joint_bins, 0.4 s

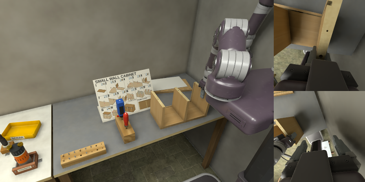R joints 16 29 22 113 -1 17 -3, 380 -281 1123, -1 0 -100, -20 -98 0, 90. L joints -39 60 41 53 -1 25 38, 400 -86 947, 1 0 -100, -3 -100 0, 22. Torso joints 962. Base. Camera -324 685 1659, 77 -29 -57, -36 -93 -2

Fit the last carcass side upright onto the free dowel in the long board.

128 128 128 128 128 127 128 245 127 128 128 128 128 128 129 130 129 128 128 128
